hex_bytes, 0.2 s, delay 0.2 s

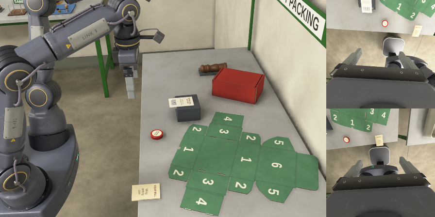R -118 508 883, 0 100 0, 1 0 -100, 110. L -163 517 1264, 0 100 0, 1 0 -100, 110. Base. Camera 986, -3 56 83, 100 6 0

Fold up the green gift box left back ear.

8087FA8038008008000008087FB80480080080000098EA1975D
